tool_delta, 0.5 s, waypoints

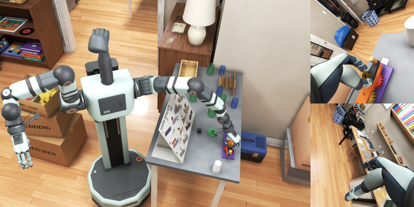R -518 976 656, 0 100 0, 33 0 -94, 81, tips 13 -10 103, 18 89 104, 3 90 105, -11 90 102. L 467 1313 960, -2 100 2, -83 -3 55, 28, tips 14 -15 104, 20 -54 105, 5 -57 104, -8 -36 47. Base. Camera 1382, 1 71 71, 100 -1 0

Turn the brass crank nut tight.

R500500500 L496500500501499372501t499497500i500495500m500498501r500502506 B500500500
